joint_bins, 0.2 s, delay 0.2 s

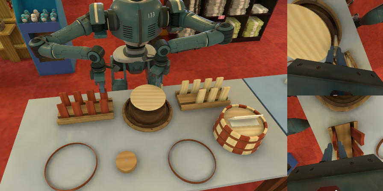R joints 74 61 -75 129 -95 96 -23, 348 -227 125, 0 0 -100, 100 -1 0, 19. L joints 96 30 -98 119 -88 84 -47, 357 69 133, 0 0 -100, -70 71 0, 10. Torso joints 391. Base. Camera 1133 -154 830, -70 13 -70, 17 99 1

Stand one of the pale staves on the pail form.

128 128 128 128 128 128 128 44 128 128 128 128 128 128 128 0 128 128 128 128
